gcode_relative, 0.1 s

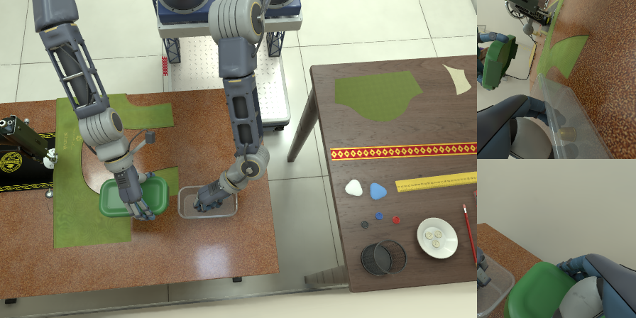R 828 -246 133, 11 35 -93, 99 -5 10, 81, tips 14 -18 99, 18 89 104, 3 87 106, -10 87 103. L 835 -104 20, 33 -7 -94, -11 99 -11, 27, tips 13 -19 104, 20 -59 105, 5 -59 105, -8 -34 55. Camera 1063 -67 1026, -34 5 -94, 9 100 2

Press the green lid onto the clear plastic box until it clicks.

T1 G91 G1 X0.0 Y0.0 Z0.0 A0.0 B0.0 C0.0 S78.9
T2 G91 G1 X-3.5 Y0.6 Z10.4 A0.0 B0.0 C0.0 S27.0
